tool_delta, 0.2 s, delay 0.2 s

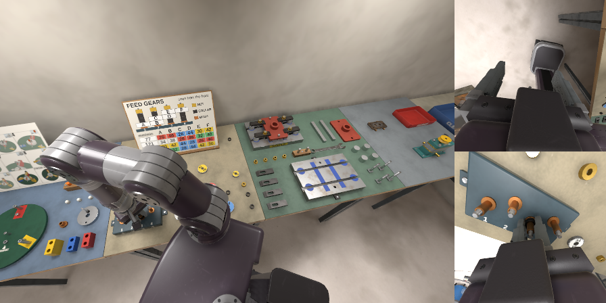R -366 779 219, 0 100 0, 64 0 77, 20. L -481 590 -217, 0 100 0, 30 0 95, 94. Base. Head -72 54. Camera 826, 0 81 58, 100 0 0

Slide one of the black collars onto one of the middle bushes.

R500500500500500500511 L500500500 B500500500
